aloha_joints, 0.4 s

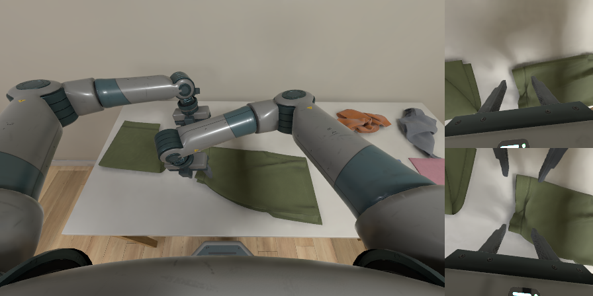R joints 73 -2 -100 107 -114 100 114, 430 87 875, 16 -19 -97, -7 -98 18, 70. L joints 78 30 -94 96 91 -77 -120, 570 91 893, -16 -16 -97, -7 -98 17, 70. Torso joints 776. Base. Head 0 55. Camera 129 2 1490, 57 0 -82, 0 -100 0
[1.354, 0.520, -1.638, 1.669, 1.581, -1.336, -2.094, 0.55, 1.268, -0.041, -1.744, 1.863, -1.996, 1.744, 1.988, 0.55, 0.776, 0.000, 0.000, 0.000, 0.002, 0.960]

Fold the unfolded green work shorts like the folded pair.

[1.308, 0.496, -1.641, 1.646, 1.553, -1.296, -2.097, 0.55, 1.262, -0.051, -1.762, 1.847, -2.010, 1.747, 1.988, 0.55, 0.776, 0.000, 0.000, 0.000, 0.002, 0.959]
